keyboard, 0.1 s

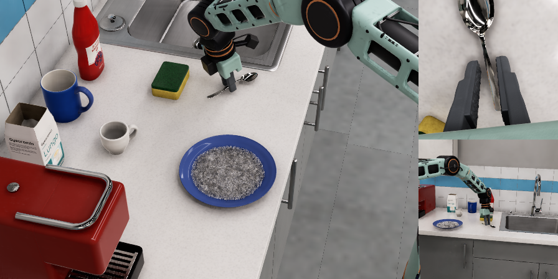R 26 1077 1233, 18 98 11, 52 0 -85, 17. Camera 1074, -2 71 70, 100 2 0

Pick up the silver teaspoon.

> x17
